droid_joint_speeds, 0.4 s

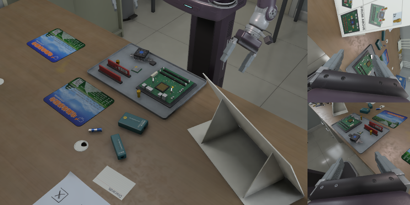R joints 57 26 34 127 68 51 -9, 274 -221 157, 40 70 -59, 88 -48 2, 94. L joints 69 22 19 127 96 39 76, 310 442 188, 67 -3 -74, 62 -53 57, 87. Torso joints 696. Base. Camera 1269 980 1002, -51 -51 -69, -71 70 0

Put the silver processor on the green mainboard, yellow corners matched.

[0.00, 0.00, 0.00, 0.00, 0.00, 0.00, 0.00, 0.00, -0.49, 0.03, 0.06, -0.08, -0.55, -0.14, -0.57, 0.11, 0.000, 0.000, 0.000, 0.000]
